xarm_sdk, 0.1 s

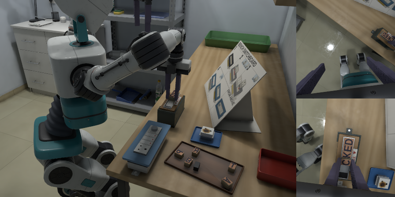R 389 -228 105, 0 0 -100, 72 -69 0, 27. L 367 69 339, 0 0 -100, 0 -100 0, 128. Base. Camera -47 -1021 595, 33 81 -49, 93 -38 1
right.set_servo_cartesian([389.4, -228.1, 104.6, 180.0, -0.3, 46.1])
right.set_gripper_position(178)
left.set_servo_cartesian([367.0, 69.1, 339.5, 179.9, 0.0, 0.1])
left.set_gripper_position(850)
base.move(0.0, 0.0, 0.0)

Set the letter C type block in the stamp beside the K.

right.set_servo_cartesian([390.3, -227.4, 100.6, 180.0, -0.3, 46.1])
right.set_gripper_position(125)
left.set_servo_cartesian([366.9, 69.1, 339.5, 179.9, 0.0, 0.1])
